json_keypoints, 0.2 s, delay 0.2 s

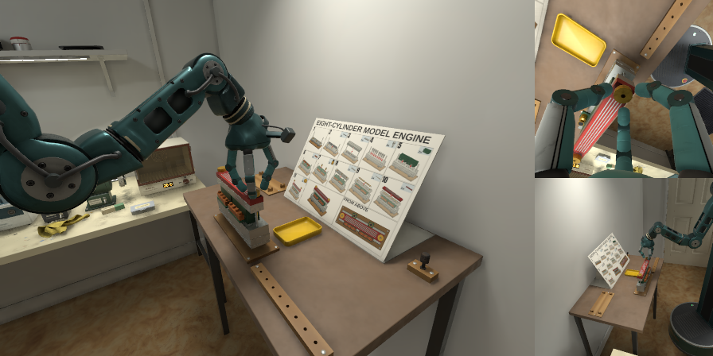R 458 -181 180, 0 0 -100, -81 59 0, 36, tips 0 -27 153, 23 13 153, -23 13 153. Base. Camera 18 -417 395, 85 38 -37, 39 -92 -7
{"arm": {"points": [457.7, -181.2, 299.9, 480.4, -197.8, 179.9, 435.0, -164.9, 179.9], "thumb": [0.0, -26.5, 152.8], "index": [22.6, 13.1, 152.6], "middle": [-22.9, 13.2, 152.9]}, "base": [0.0, 0.0, 0.000]}

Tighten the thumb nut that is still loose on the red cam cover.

{"arm": {"points": [457.5, -180.6, 291.8, 480.5, -197.2, 171.9, 434.8, -164.5, 171.8], "index": [22.5, 13.4, 152.5], "middle": [-23.1, 13.2, 152.8]}}
